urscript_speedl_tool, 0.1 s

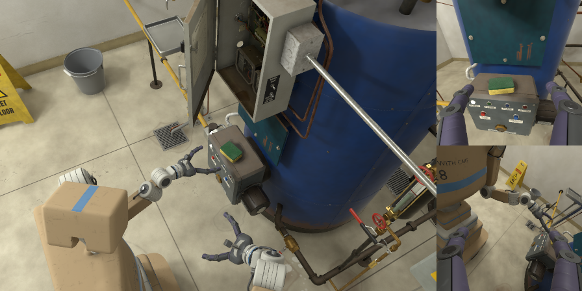R 31 1158 432, -63 54 56, 46 -33 83, 126, tips 0 -74 146, 0 74 147. L -1 1374 863, 80 23 56, 58 -3 -82, 119, tips 0 68 147, 0 -67 149. Camera 1512, 3 83 56, 100 -3 0

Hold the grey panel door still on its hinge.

speedl(in_tool([0.000, 0.000, 0.000, 0.00, 0.00, 0.00]), a=5) # right
rq_move(0) # right
set_thumb([0.000, 0.000, 0.000]) # right
set_index([0.000, 0.000, 0.000]) # right
speedl(in_tool([0.028, -0.001, 0.196, 0.61, -0.25, -0.26]), a=5) # left
rq_move(2) # left
set_thumb([0.000, 0.000, 0.000]) # left
set_index([0.000, 0.011, -0.003]) # left
